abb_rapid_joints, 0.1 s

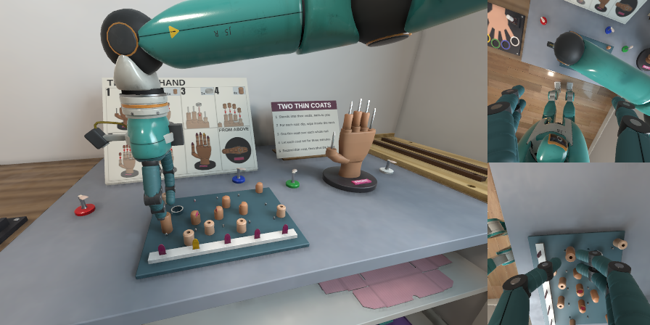R joints 90 38 -76 83 -96 82 -101, 515 -62 69, 1 1 -100, 97 -26 0, 21, tips 0 -20 145, 12 18 147, -12 18 147. L joints 129 28 -69 69 -67 106 -15, 435 -66 406, 0 0 -100, 0 -100 0, 126, tips 0 75 145, 12 -74 147, -12 -74 147. Torso joints 460. Base. Head -28 22. Camera 189 -44 263, 82 -44 -38, -47 -88 0
T_ROB_R: MoveAbsJ [90.5,37.7,-76.4,83.1,-96.2,81.7,-100.6], vmax, fine, tool0;
T_ROB_R: g_MoveTo 21.2;
T_ROB_R: Set_thumb [0.0,-20.0,145.3];
T_ROB_R: Set_index [11.5,18.3,146.9];
T_ROB_R: Set_middle [-11.5,18.5,146.6];
T_ROB_L: MoveAbsJ [129.4,27.6,-68.9,69.3,-67.3,105.6,-15.1], vmax, fine, tool0;
T_ROB_L: g_MoveTo 126.1;
T_ROB_L: Set_thumb [0.0,75.1,145.4];
T_ROB_L: Set_index [11.5,-74.0,146.6];
T_ROB_L: Set_middle [-11.5,-74.0,146.5];
Set_torso [459.6];
Set_base [0.0,0.0,0.0];
Set_head [-28.0,22.0];

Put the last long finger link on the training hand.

T_ROB_R: MoveAbsJ [90.5,37.6,-76.4,82.9,-96.1,81.8,-100.8], vmax, fine, tool0;
T_ROB_R: g_MoveTo 21.3;
T_ROB_R: Set_thumb [0.0,-20.1,145.2];
T_ROB_R: Set_index [11.5,17.6,146.9];
T_ROB_R: Set_middle [-11.5,18.6,146.6];
Set_base [0.1,0.1,0.0];
Set_head [-28.1,22.0];
